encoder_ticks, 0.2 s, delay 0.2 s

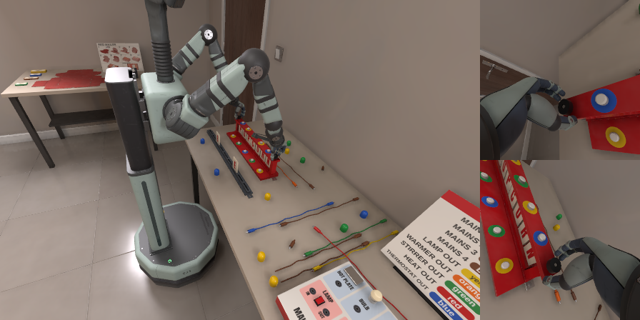R joints 142 20 -7 120 -17 6 -48, 480 -223 126, 0 1 -100, 86 51 0, 43, tips 12 12 105, 20 67 106, 6 67 106, -8 34 55. L joints 139 1 16 123 34 13 37, 484 215 124, 0 1 -100, -87 -50 0, 42, tips 13 -12 104, 20 -67 105, 5 -66 105, -8 -34 55. Torso joints 689. Base. Camera -46 -906 714, 36 72 -60, 91 -40 7
3661,2274,1973,3417,1853,2114,1498,43,12,12,105,20,67,106,6,67,106,-8,34,55,3627,2056,2229,3449,2437,2197,2471,42,13,-12,104,20,-67,105,5,-66,105,-8,-34,55,689,0,0,2048

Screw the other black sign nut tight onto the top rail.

3552,2294,1959,3171,1657,1668,1107,43,12,12,105,20,67,106,6,67,106,-8,34,55,3534,1958,2289,3235,2656,1787,2922,42,12,-12,104,20,-67,105,5,-66,105,-8,-34,55,689,0,0,2048
